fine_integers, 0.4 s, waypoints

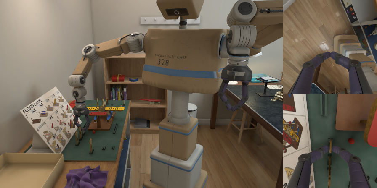R 266 -527 50, 0 0 -100, -50 87 0, 6, tips 0 -11 146, 0 12 146. L 347 320 393, 0 0 -100, 0 -100 0, 0, tips 0 9 145, 0 -5 146. Base. Camera 1092 416 667, -81 -50 -31, -52 85 -1
26612,-52662,5009,-8133,30336,-19,592,0,-1051,14609,0,1201,14628,34691,32022,39264,-31404,3,34,0,0,857,14498,0,-493,14622,0,0,0

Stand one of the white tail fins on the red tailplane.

26624,-52661,5005,-8135,30337,-19,46,0,-201,14333,0,155,14259,34686,32024,39267,-31404,1,16,18,0,632,14409,0,-83,14413,17,5,0
